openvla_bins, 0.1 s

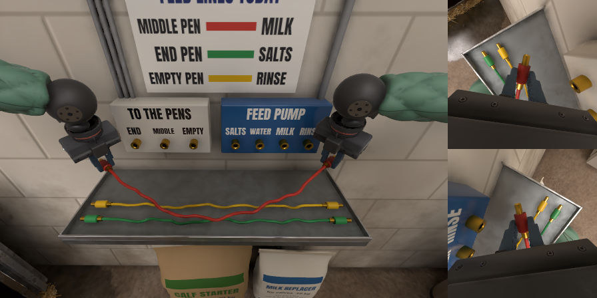R 297 33 537, 13 66 74, 65 50 -57, 20. L -334 43 538, -13 66 74, 66 -50 56, 20. Camera 1357, 0 -81 -58

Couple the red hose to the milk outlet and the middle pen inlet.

120 126 126 127 113 115 0 138 127 125 127 144 142 1
